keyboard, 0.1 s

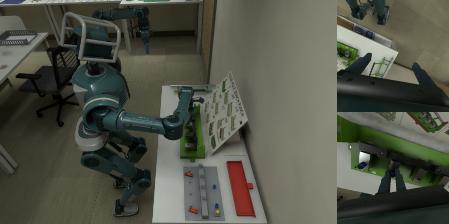R 71 932 944, 2 100 0, 48 -1 -88, 14. L -162 651 1318, 0 100 0, -19 0 98, 110. Base. Camera 1007, -3 67 74, 100 4 0

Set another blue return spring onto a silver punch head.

R> x5
